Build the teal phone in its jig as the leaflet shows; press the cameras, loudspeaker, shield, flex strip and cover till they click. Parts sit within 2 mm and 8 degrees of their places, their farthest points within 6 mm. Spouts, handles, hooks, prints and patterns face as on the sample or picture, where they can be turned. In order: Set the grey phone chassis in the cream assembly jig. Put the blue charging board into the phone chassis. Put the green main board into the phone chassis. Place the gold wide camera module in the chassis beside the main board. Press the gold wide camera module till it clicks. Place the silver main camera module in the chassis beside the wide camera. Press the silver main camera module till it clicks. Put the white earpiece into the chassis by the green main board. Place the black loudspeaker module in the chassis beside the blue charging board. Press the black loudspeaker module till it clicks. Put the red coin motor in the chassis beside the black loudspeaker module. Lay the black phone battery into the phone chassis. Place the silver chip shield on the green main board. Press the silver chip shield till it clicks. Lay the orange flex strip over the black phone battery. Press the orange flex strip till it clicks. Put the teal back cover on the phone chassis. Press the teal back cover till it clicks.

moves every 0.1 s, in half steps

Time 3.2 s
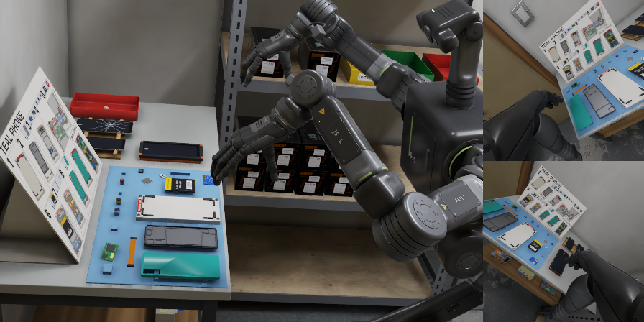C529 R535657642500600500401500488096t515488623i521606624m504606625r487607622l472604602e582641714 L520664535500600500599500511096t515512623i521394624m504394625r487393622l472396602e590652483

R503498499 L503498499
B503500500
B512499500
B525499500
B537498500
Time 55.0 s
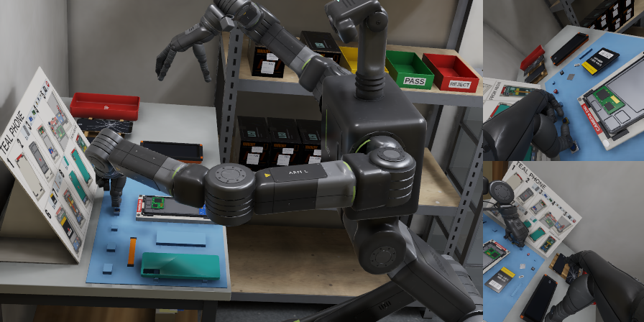C529 R481657639500600500401500489096t515488623i521606624m504606625r487607622l472604602e529641710 L449719584500600500506500400007t517469606i518438608m506457574r490460566l478461560e514667520

hold
hold
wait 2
Lt500496501i500504501
hold
Lt500496500i500505500
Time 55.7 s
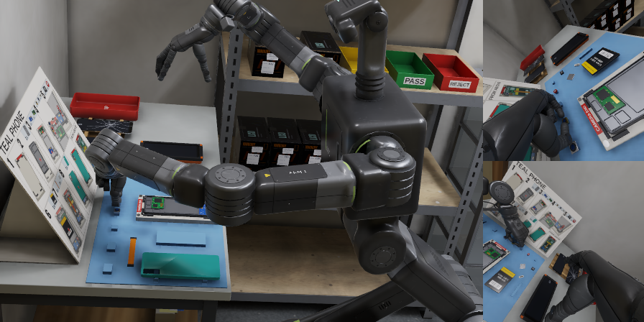C529 R481657639500600500401500489096t515488623i521606624m504606625r487607622l472604602e529641710 L449719584500600500506500400003t517467607i518440608m506457574r490460566l478461560e514667520

Lt500497500i501506500
Li501505500
Lt500502499i500501499
Lt500499498i500502498m500500499r500499499l501500499
Lt501498498i501504498m500500497r500500497l501500497
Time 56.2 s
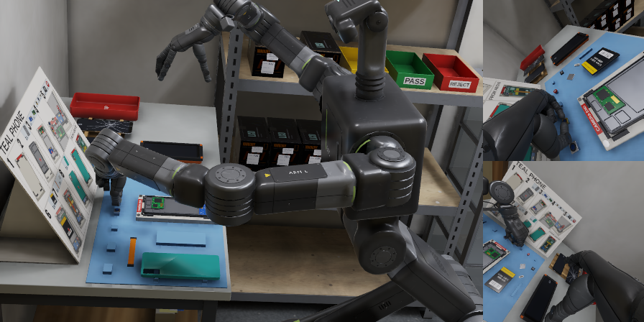C529 R481657639500600500401500489096t515488623i521606624m504606625r487607622l472604602e529641710 L449719584500600500506500400000t517466606i519444608m506457574r490460566l479461559e514667520

L501494498t501497499r500500497
L503488499t500501501i500499501m500500502r500500501l500500501
L507478497t500498500i500501500m500500502l500500502
L513470494t500497499i500502499m500500498r500499499l500500499
L534470486t500496498i500503498r500500497
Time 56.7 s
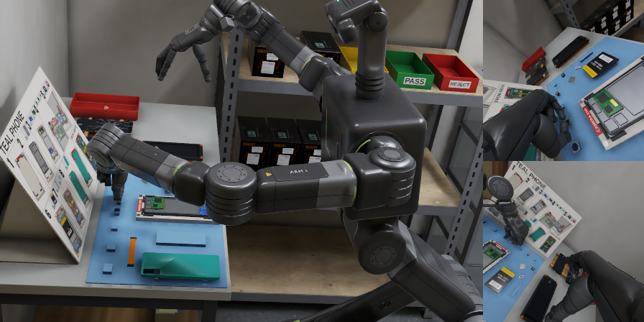C529 R481657639500600500401500489096t515488623i521606624m504606625r487607622l472604602e529641710 L451714583500600500506500400000t518463605i519447607m506457572r490459564l479461558e514665518

L565480474t500499501i500501501m500500502r500500501l500500501e523484423
L570492470t500497501i500502501
L542498481t500497501
Lt500496500
Lt500500499
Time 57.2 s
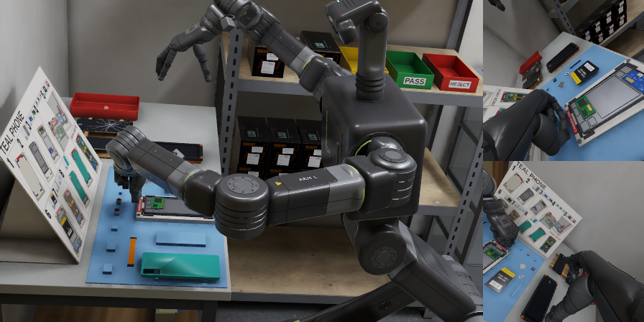C529 R482657638500600500401500489096t515488623i521606624m504606625r487607622l472604602e529641710 L461713579500600500506500400000t518460607i519448608m506457574r490460566l479461559e518663505

Lt500498498i500503498m500500498r500500498l500500499
Lm500500497r500500497l500500497
Lt500498499m500500497r500500497
L504484498m500500497r500500497l501499498
L503466499m500500497r500499498l501499498
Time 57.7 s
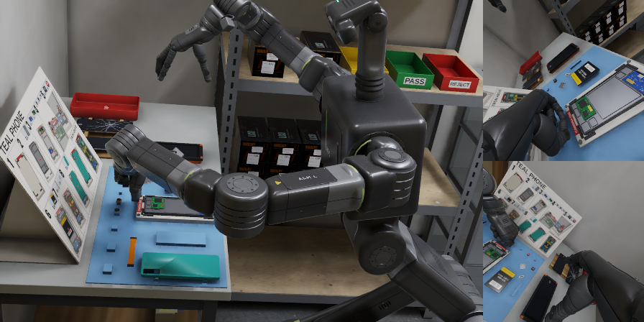C529 R481657639500600500401500489096t515488623i521606624m504606625r487607622l472604602e529641710 L461711579500600500506500400000t518460606i519449608m507457570r490460562l479460556e518663505

L501444498
L501428498l500500499
L501428498m500500499
L503444499e500468504
L504468498
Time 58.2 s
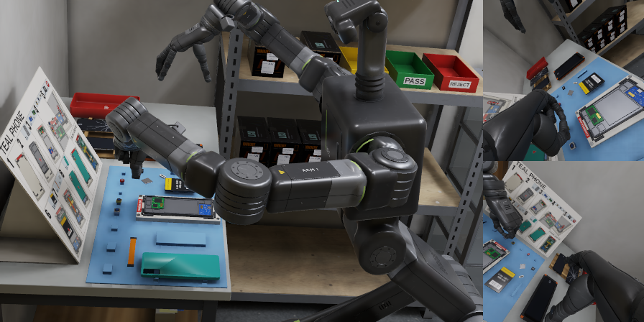C529 R481657639500600500401500489096t515488623i521606624m504606625r487607622l472604602e529641710 L461696579500600500506500400000t517460606i519449608m507457568r490459561l479460555e518655505

L501486498
L501496498
hold
hold
L495510501500502500500t500499499i500502499
L485526505500504500500t500502500i500497500m500500502r500500501l500500501
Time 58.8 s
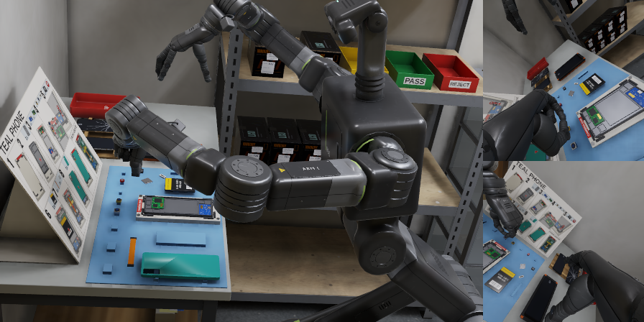C529 R482657639500600500401500489096t515488623i521606624m504606625r487607622l472604602e529641710 L461696579500600500506500400000t517460606i519449608m507457568r490459561l479460555e518654506

L473546509500508500500t500507500i499491500m500499503r500500502l500500502
L466556514500510500500t500508502i499489500m499499504r499499503l500500503
L463564515500512500500t500506501r500500502l500500502
L466562514499510502500m500500502r500500502l500500502
L475550510501508503500
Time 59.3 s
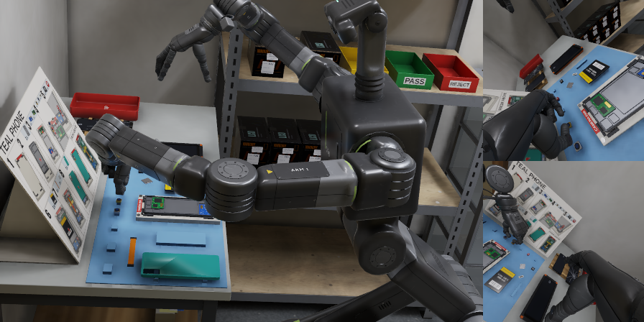C529 R481657639500600500401500489096t515488623i521606624m504606625r487607622l472604602e529641710 L452711583501600500497500400006t517468607i518437608m506456573r490459564l478460558e513663519

L485532505m500501501r500501501
L496516500m500501501r500501501l501501501
hold
L504498498500500500500
hold
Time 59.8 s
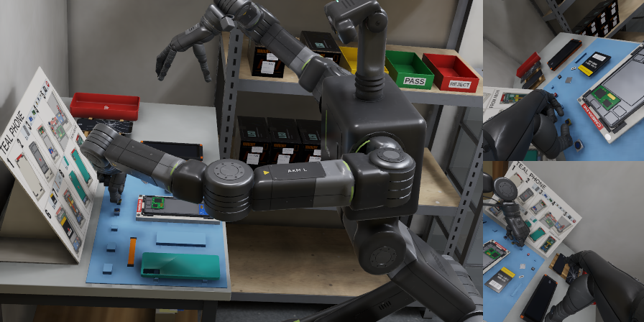C529 R482657639500600500401500489096t515488623i521606624m504606625r487607622l472604602e529641710 L450716584500600500495500400006t517469607i518437608m506457574r490460566l479461560e513666523

hold
L503502499500502500500
L503508499
L504510498500502500500
L502508497
L502504497500502500500
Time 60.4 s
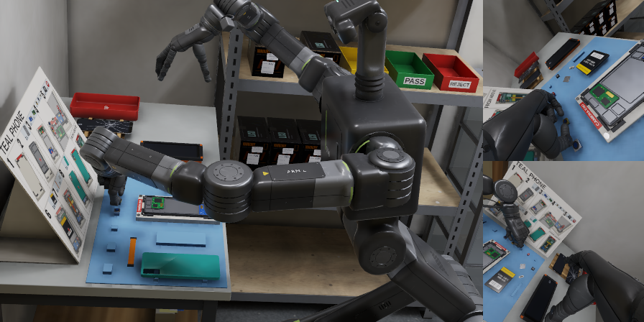C529 R481657639500600500401500489096t515488623i521606624m504606625r487607622l472604602e529641710 L450718584500600500494500400006t517469607i518437608m506457574r490460566l479461560e513667523

L503502499
hold
L503500499
hold
hold
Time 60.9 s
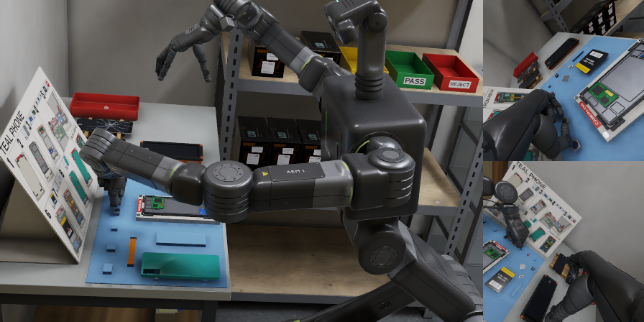C529 R481657639500600500401500489096t515488623i521606624m504606625r487607622l472604602e529641710 L450719584500600500493500400006t517469607i518437608m506457574r490460566l479461560e513668524

hold
Lt500495500i500505500
hold
Li500505500
Li500505500
Lt500502499i500501499
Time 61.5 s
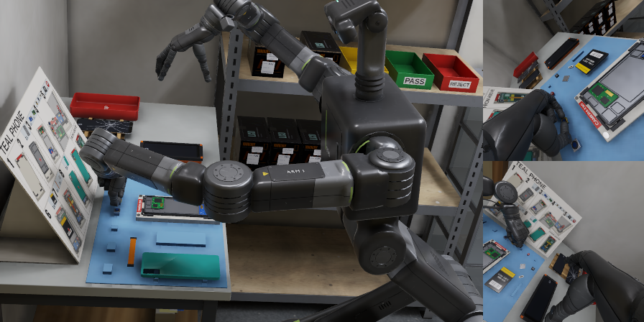C529 R481657639500600500401500489096t515488623i521606624m504606625r487607622l472604602e529641710 L450719584500600500493500400000t517465607i518442609m506457574r490460566l479461560e513668524

Lt501500498i501503498m500500498r500500498l500500498
L501494498t501499498m500500497r500500497
L503488499t500497499i500503499m500500497l501500497e499488502
L507478497i500503499m500500497r500500497
L513470494m500500497r500500497l500500498
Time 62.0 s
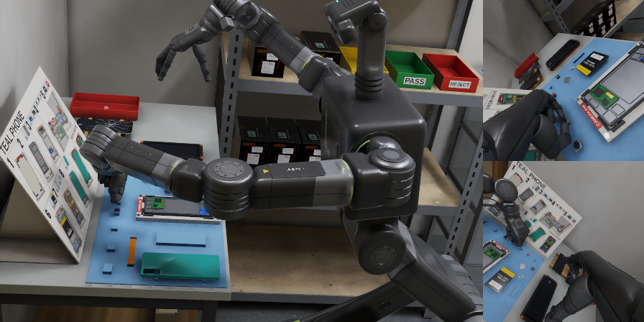C529 R481657639500600500401500489096t515488623i521606624m504606625r487607622l472604602e529641710 L450716584500600500494500400001t517466606i519443608m507457570r490460562l479461556e513666523

L533472485500494500500m500500497r500500497l500500498
L561480474500490500500t501496498m500500497l500499498
L582490465500486500500i501504499r500499498l500499498
L590496463502486501500e546490394
L581502470502488501500t500496498m500499499l500499499
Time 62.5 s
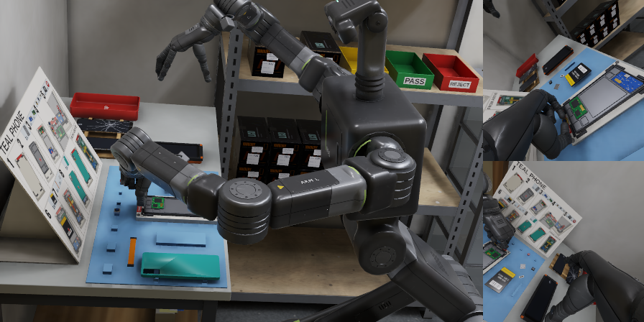C529 R482657638500600500401500489096t515488623i521606624m504606625r487607622l472604602e529641710 L467713576499600500504500400001t518466606i519443608m507457566r490459559l479460553e520663501

L559508480501492498500r499499499
L535510489
hold
L505500499500500500500
hold
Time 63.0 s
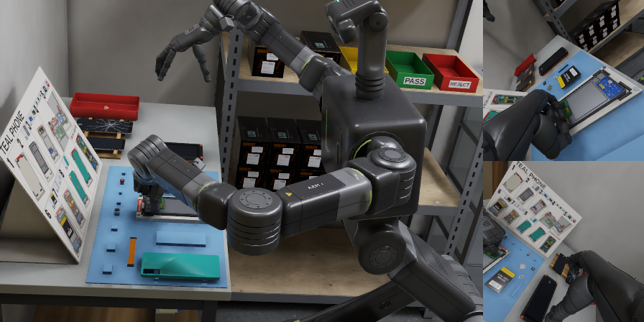C529 R481657639500600500401500489096t515488623i521606624m504606625r487607622l472604602e529641710 L473715575500600500506500400001t518466606i519443608m507456566r490458558l478459553e524663494

hold
hold
L501498498
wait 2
L501502498500490500500
L501508498500480500500
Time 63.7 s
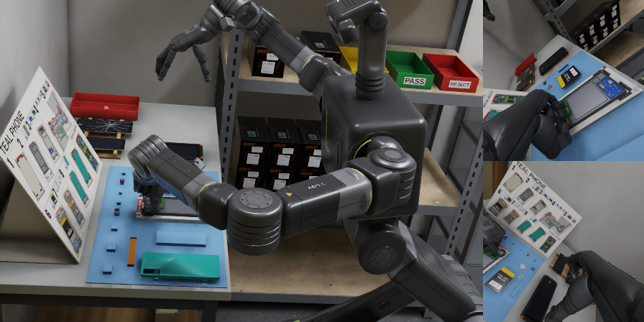C529 R481657639500600500401500489096t515488623i521606624m504606625r487607622l472604602e529641710 L473715575500600500509500400001t518466606i519443608m507456566r490458558l478459553e525663493

L502508497500484500500
L503504499
hold
hold
hold
hold
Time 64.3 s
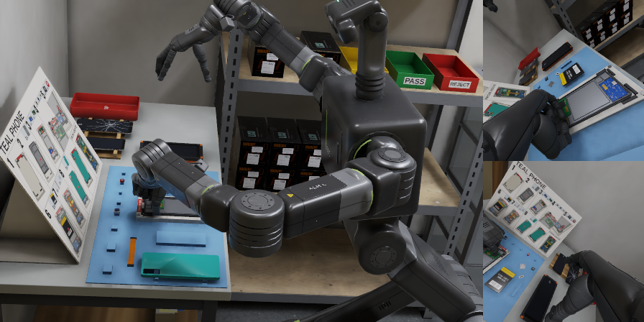C529 R481657639500600500401500489096t515488623i521606624m504606625r487607622l472604602e529641710 L473717574500600500516500401001t517466606i519443608m507456566r490458558l478459553e525663492

hold
L501498498500498500500
L502498497
hold
hold
hold
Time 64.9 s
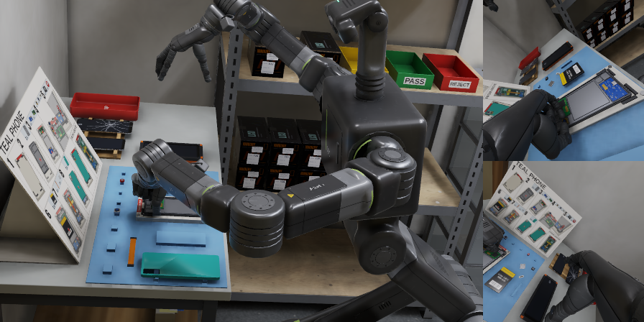C529 R481657639500600500401500489096t515488623i521606624m504606625r487607622l472604602e529641710 L473717574500600500516500401001t517466606i519443608m507456566r490458558l478459553e526663492

hold
hold
Lt500498500i500502499
Lt500501500i500501500
Li500499500
Lt500502500i500498500
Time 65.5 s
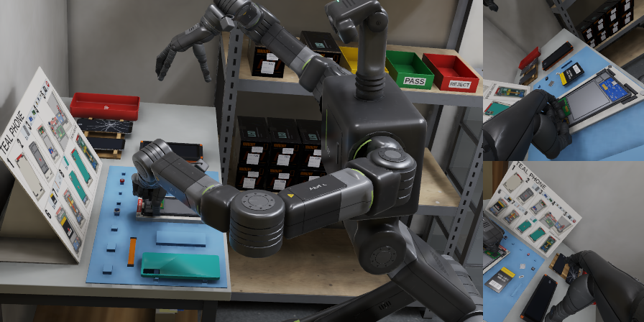C529 R481657639500600500401500489096t515488623i521606624m504606625r487607622l472604602e529641710 L473717574500600500517500401002t517466606i519443609m507456566r490458558l478459553e526663492

Lt500502500i500497500
Lt500501500i499496500m500501504r500500502l500501502
L503496499t500499500m500500506l500501504
L503490499i499499499m500500506r501503504l500500503
L503488499m500500504r500502504l500500503
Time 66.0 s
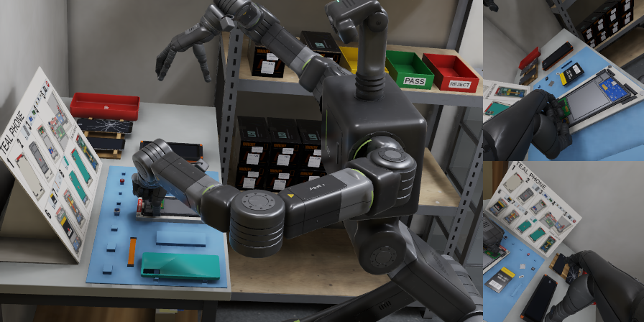C529 R481657639500600500401500489096t515488623i521606624m504606625r487607622l472604602e529641710 L473716574500600500516500401004t517467607i518439608m507456571r490459561l478460556e526663492

hold
Lm500500502r500500502
L500496500r500500502l501500501
hold
Lr500499501
Lr500499501l500501501
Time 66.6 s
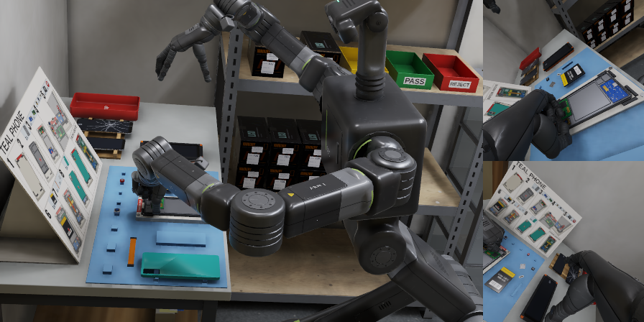C529 R481657639500600500401500489096t515488623i521606624m504606625r487607622l472604602e529641710 L473715574500600500517500401004t518467606i518439608m507456574r490460566l479460559e525663492

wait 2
Lt500496500i501505500
hold
Li501505500
Lt500498500i500505500
Li500505500
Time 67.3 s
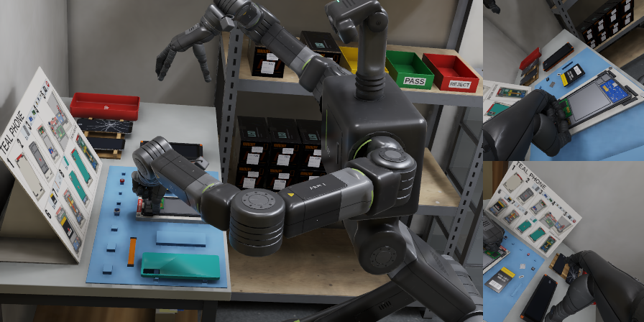C529 R481657639500600500401500489096t515488623i521606624m504606625r487607622l472604602e529641710 L473715574500600500516500401000t518463607i519445608m507456574r490460566l478461559e525663492

Lt500498500
Lt500497500
Lt500496500
L503500499t500500499
L503502499t500498498i501504498m500500499r500500499l501500499
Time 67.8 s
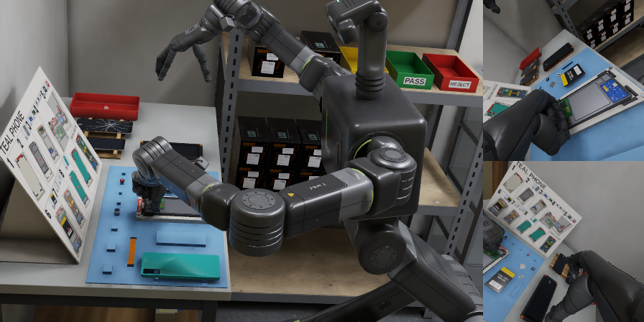C529 R481657639500600500401500489096t515488623i521606624m504606625r487607622l472604602e529641710 L473715574500600500517500401000t518460607i519448608m507456574r490460566l478461559e525663492

L501504498m500500497r500500497l501500497
L501502498t501492496i502508495m500500497
L501502498t501496498i501504498m500500497r500500497l501500497
L503500499t500498499i500502499m500500497r500500497l500500498
L503498499499502502500m500500497l500499498
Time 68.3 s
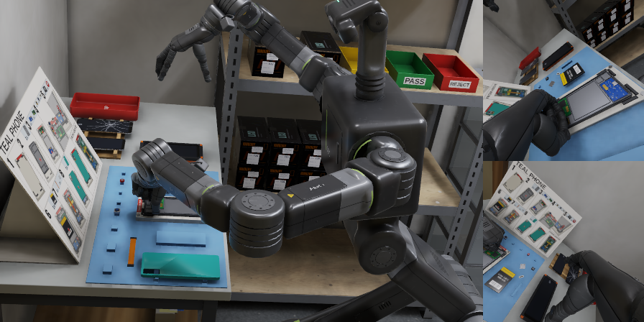C529 R481657639500600500401500489096t515488623i521606624m504606625r487607622l472604602e529641710 L473716574500600500517500401000t517460606i520450607m507456570r490460562l479461556e525663492

L503498499499508502500t501492496i501506496r500499499
L503498499500512500500t502487492i503511492m500500498r500499499l500499499
L502500501501514498500t502485490i503513490m500500497r500499498l500499498
L502498501500514500500r500499497e495500509
L503498499500512500500i503513491m500500497l500499498
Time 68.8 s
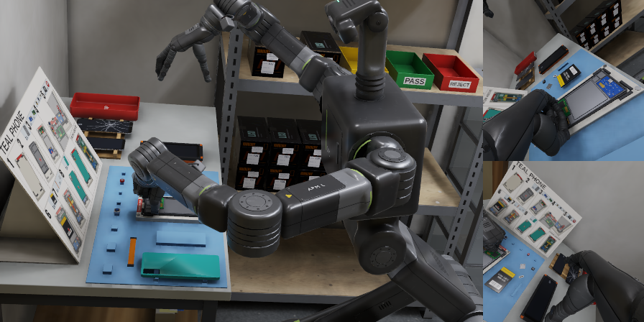C529 R481657639500600500401500489096t515488623i521606624m504606625r487607622l472604602e529641710 L473716575500600500507500400000t517460606i519450607m507456566r490459559l478459553e524664494

L503498499500510500500m500499498r499499498l500499498
Lm500499498
L501496498r500499499
L501490498r500499499
L501488498
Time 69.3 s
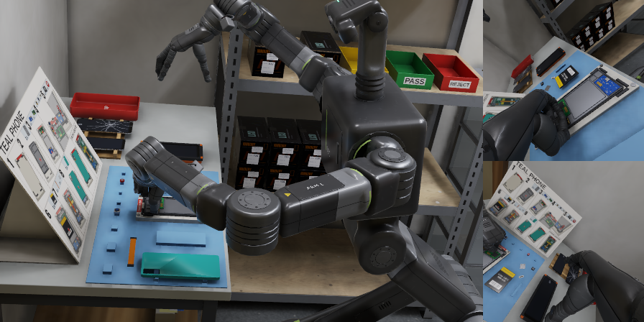C529 R481657639500600500401500489096t515488623i521606624m504606625r487607622l472604602e529641710 L473716574500600500502500400000t517460606i519450607m507455563r490458557l478458551e524664495

L503492499
hold
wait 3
L503500499t502487492i502512492m500499498r500499498l500500499
L503504499t502492495i502507495m500499497l500499498
L501510498500494500500t501497498i501502498r500499498
